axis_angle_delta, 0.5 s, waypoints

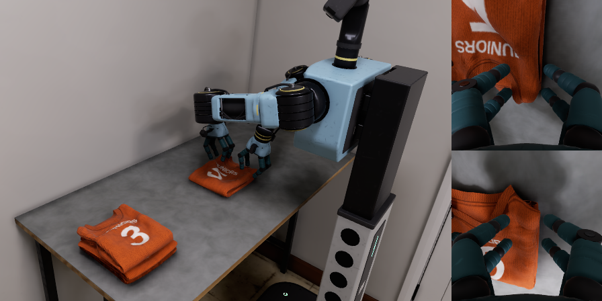R 316 -6 49, 20 1 -98, -98 0 -20, 41, tips 19 -29 131, 19 29 131, -19 29 131, -19 -29 131. L 465 -6 48, -21 0 -98, 98 0 -21, 41, tips 19 29 131, 19 -29 131, -19 -29 131, -19 29 131. Base. Camera -323 1072 747, 51 -73 -45, -79 -61 8

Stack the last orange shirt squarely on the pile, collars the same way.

right position: 0.1 0.3 -2.8; rotation: -0.46 -0.65 -0.61 0.8; gripper: 4.1; thumb: 0.0 0.0 0.0; index: 0.0 0.0 0.0; middle: 0.0 0.0 0.0; ring: 0.0 -0.1 0.0
left position: 0.1 0.2 -2.7; gripper: 4.1; thumb: 0.0 0.0 0.0; index: 0.0 0.0 0.0; middle: 0.0 0.0 0.0; ring: 0.0 0.0 0.0
base: 0.0 0.0 0.0
